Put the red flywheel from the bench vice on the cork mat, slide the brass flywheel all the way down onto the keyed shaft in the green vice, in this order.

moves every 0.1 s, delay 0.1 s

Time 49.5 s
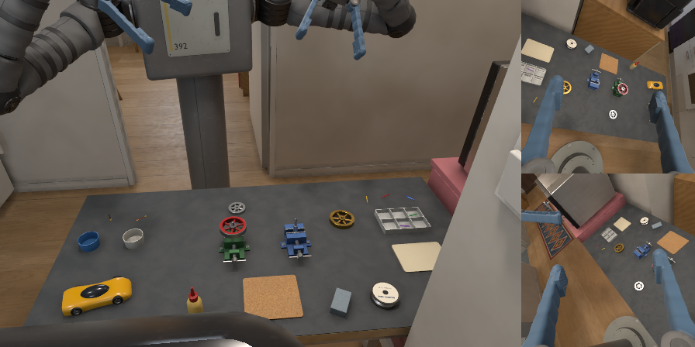C534 R456540438583553482462530412124e354573440 L535553451485565425407466489124e599559542

hold
R502506498500500501500
R505516494499500502493
R510530488499499505500
R514544483498499507495
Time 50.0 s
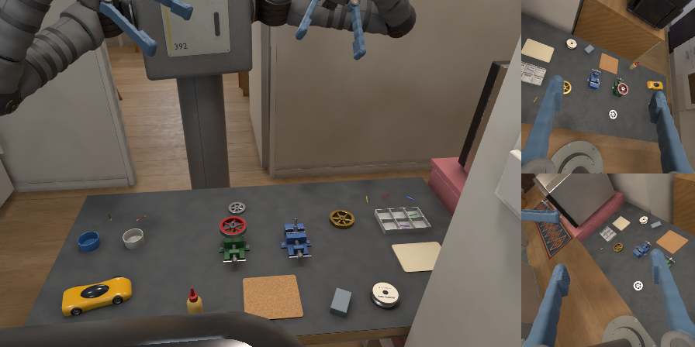C534 R457544437582554481461528412117e353575441 L535553451485565425407466489124e599559542

R517554479498498509500
R519561476497498510494e503521507
R520565475497498510500
R521567475497498510495
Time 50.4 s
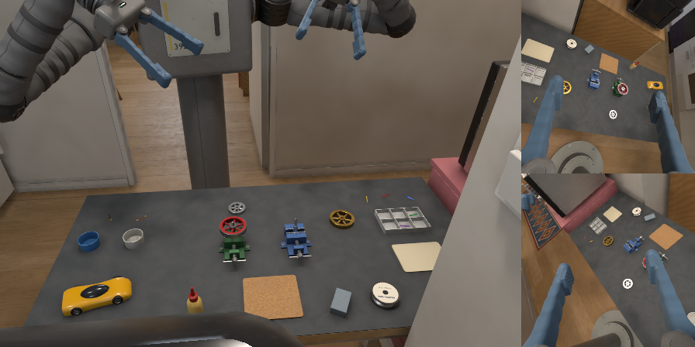C534 R463561430577562482461522411106e354580442 L535553451485565425407466489124e599559542

R521567474497499511500
R521567474497499511495
R521567474497499511500
R521567474497498511495e517517501
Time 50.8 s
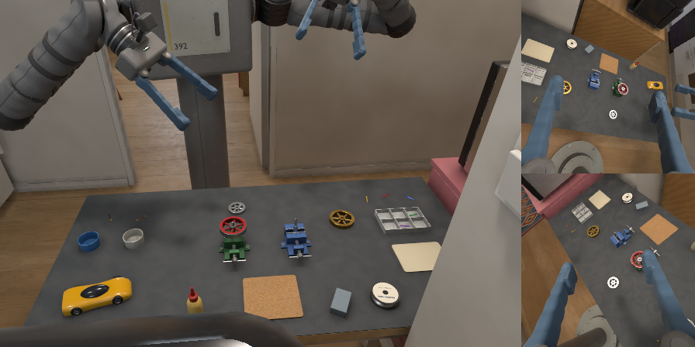C534 R470582422569569481461515409096e357585443 L535553451485565425407466489124e599559542

R521567474497498510500
R521566474497498510497
R521565474496499510500
R521563474496499510500
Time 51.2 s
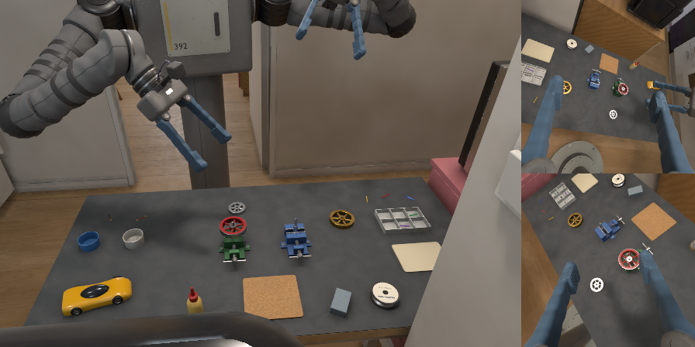C534 R476603414562576481461509408088e363590443 L535553451485565425407466489124e599559542

R521558475497499509500
R520554475497499508500
R518545478498499507500
R515536481498499505500
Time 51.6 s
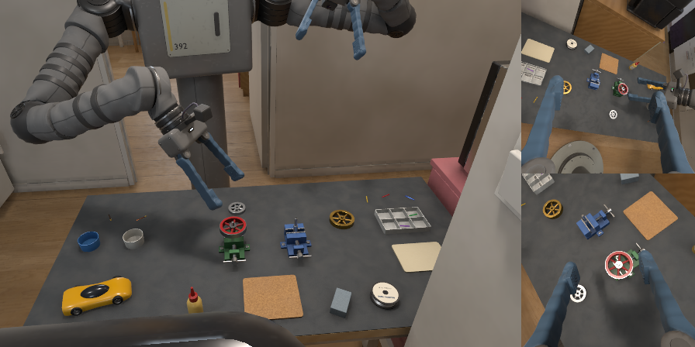C534 R483620406555581480463503407088e371593443 L535553451485565425407466489124e599559542

R510523487
R506513493499500502500
hold
R501502499
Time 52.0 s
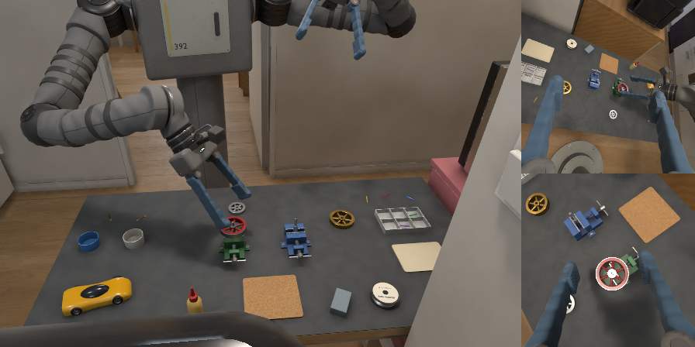C534 R485626403553582479463500407088e374594442 L535553451485565425407466489124e599559542

hold
hold
R500501500
R500507500
R500514500e500511506
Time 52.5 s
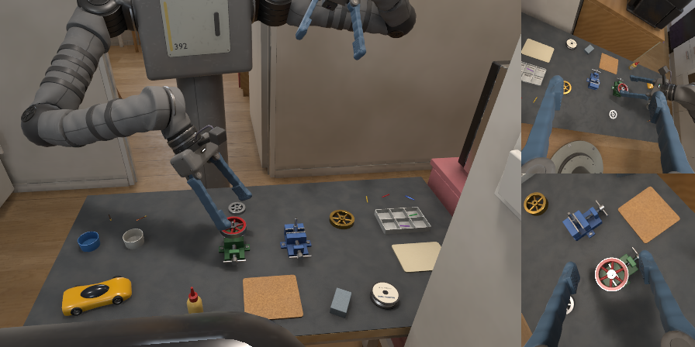C534 R485626403552583479463500407088e375594442 L535553451485565425407466489124e599559542

R500522499
R500525499
R499524499
R499519500
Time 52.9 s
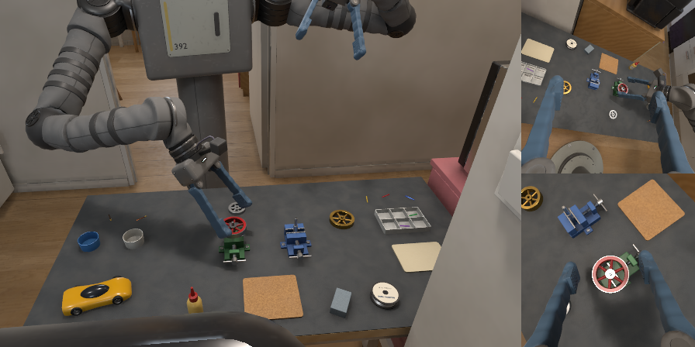C534 R485633403552583479463500407088e375598445 L535553451485565425407466489124e599559542

hold
R500506500
hold
R500501500500500500460
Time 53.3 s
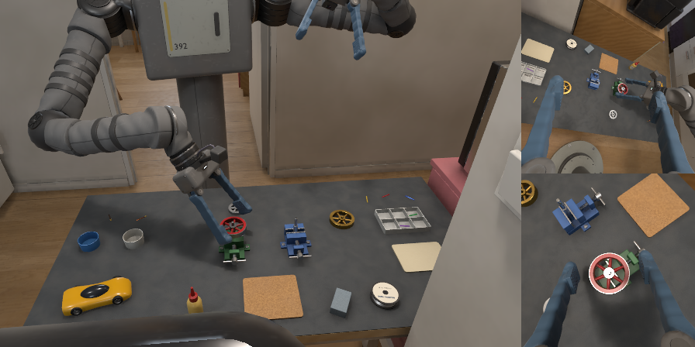C534 R485636403553583479463500407088e375600446 L535553451485565425407466489124e599559542

R500501500500500500460
R500500500500500500460
hold
R500500500500500500460
R500500500500500500481
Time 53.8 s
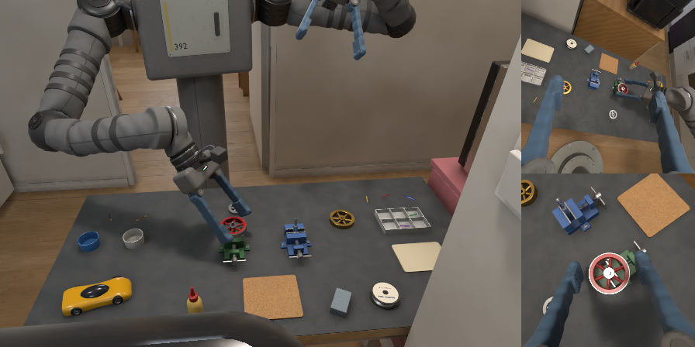C534 R485636403552583479463500407059e375600446 L535553451485565425407466489124e599559542

hold
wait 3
R500494500
R500489500
R500484500
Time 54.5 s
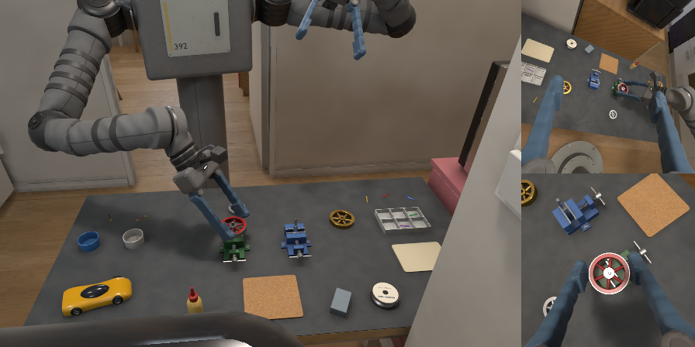C534 R485635403553582479463500407059e375599446 L535553451485565425407466489124e599559542

R500481500
R501478498
R503475495500501500500
R510478481500503500500
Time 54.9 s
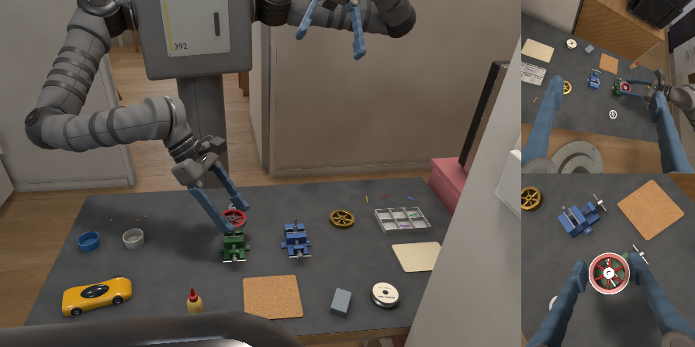C534 R485629402552583479463500407059e375596443 L535553451485565425407466489124e599559542

R519484467500505500500e524480484
R527492452500508500500e536479483
R532498443499510500500e543476483
R534502438499511500500e549475485
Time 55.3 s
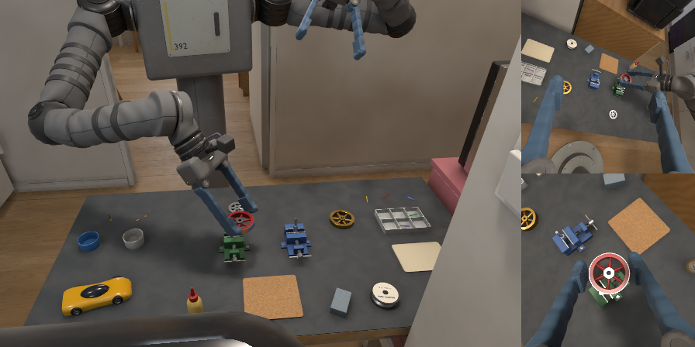C534 R492625390551583476457501410059e384590438 L535553451485565425407466489124e599559542

R534506437499511500500
R532515442499510499500
R527526451499508500500
R519537466498506500500
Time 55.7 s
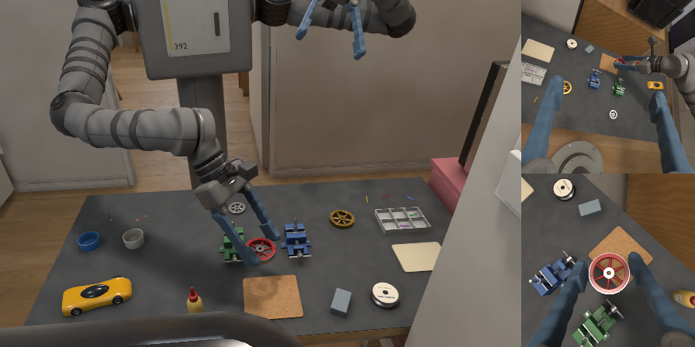C534 R502629372548583472448501415059e401584436 L536554451485565425407466489124e599559542

R511543479498504500500
R505542490
R502536496
R501524499
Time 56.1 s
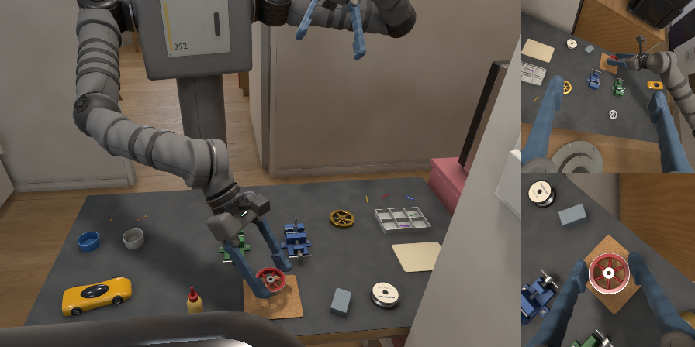C534 R505642367547583469445500417059e409587439 L535553451485565425407466489124e599559542

hold
R499505500
hold
hold
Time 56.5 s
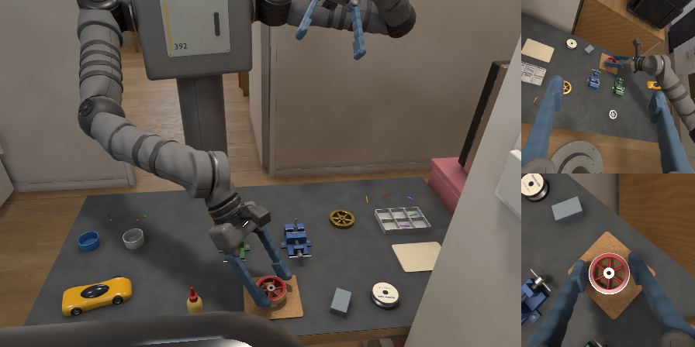C534 R505645367547582469445500417059e409589440 L535553451485565425407466489124e599559542

hold
R500503500
R500506500
R500509500
R500509500501500500527
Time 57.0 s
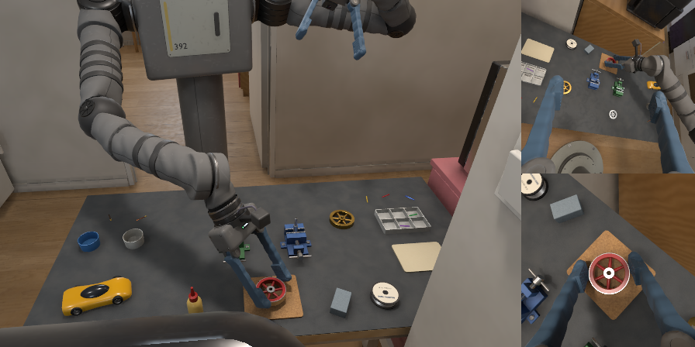C534 R505646367547582469445500417059e410589440 L535553451485565425407466489124e599559542

R500507500
hold
hold
hold
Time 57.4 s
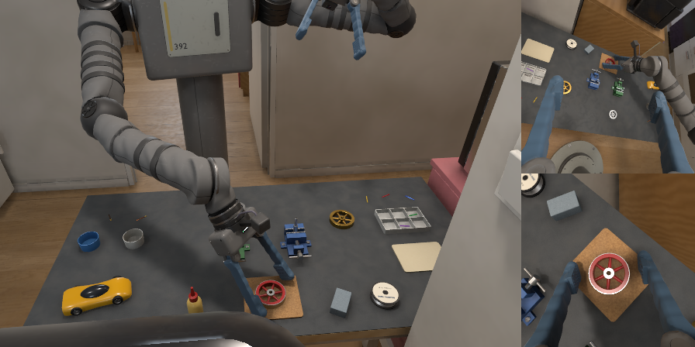C534 R505648367547583469445501417086e410590440 L535553451485565425407466489124e599559542

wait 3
R500490500
R501478500
R502461501499500500500
R504451505
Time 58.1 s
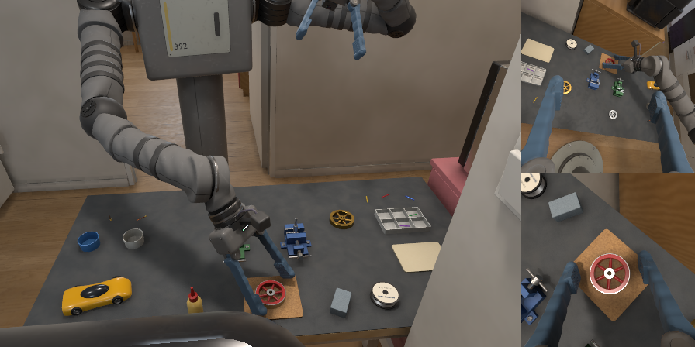C534 R505644367547583469445501417086e409588439 L535553451485565425407466489124e599559542

R512447515499499499500e491477488
R521450527e496478490
R531464539e502480492
R537479548e509485496
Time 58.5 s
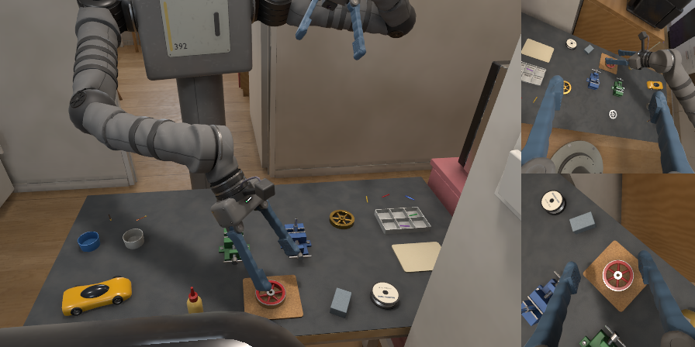C534 R509629372548582468445500416086e407581436 L535553451485565425407466489124e599559542

R541490553500499500500e514486498
R543496556e519488500
R545498556500499499500e523486501
R545500556e526486502
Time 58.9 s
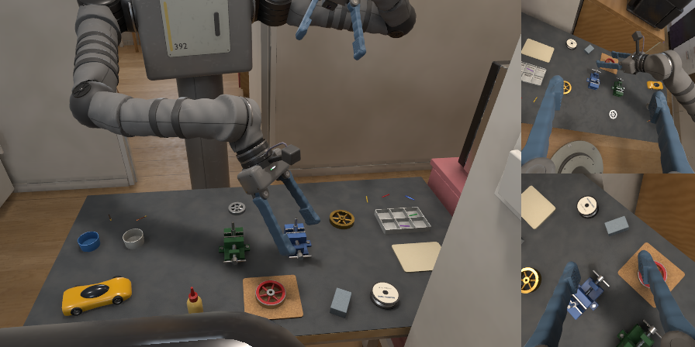C534 R522625387548582468446500416086e412577435 L535553451485565425407466489124e599559542

R545500556500499499500e530484503
R544501557e533485506
R544501556e535483507
R543504555500499499500e537485510
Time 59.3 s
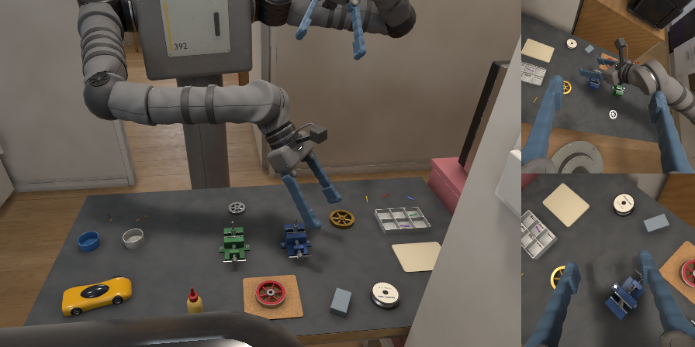C534 R536625405549581468446500416086e422572437 L535553451485565425407466489124e599559542

R538513549e535491512
R532525541e531498514
R522536528500499500500e523508514
R514542518
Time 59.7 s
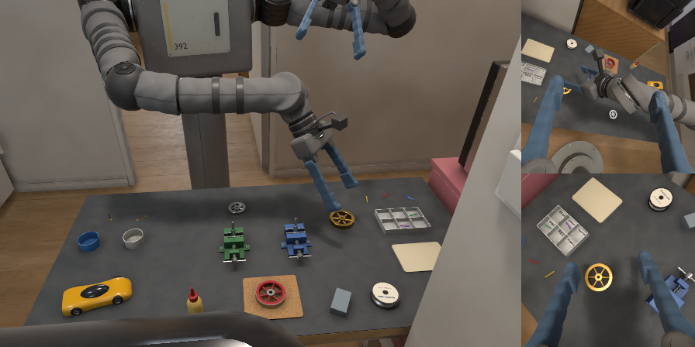C534 R547629419550581468446500416086e432571441 L535553451485565425407466489124e599559542

R506540509500499499500
R502533504
R501521501
R500511500
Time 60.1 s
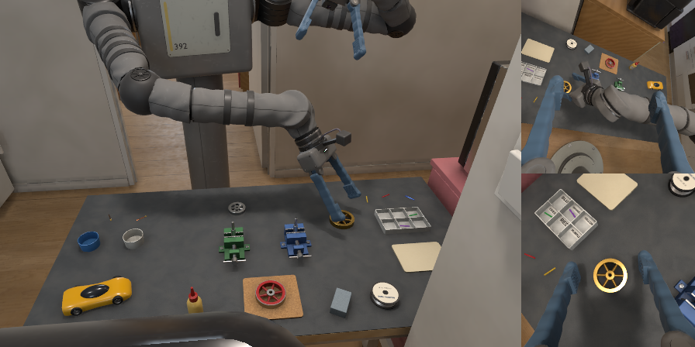C534 R550641422551580469447500415086e434577444 L535553451485565425407466489124e599559542

R500504500
hold
hold
hold
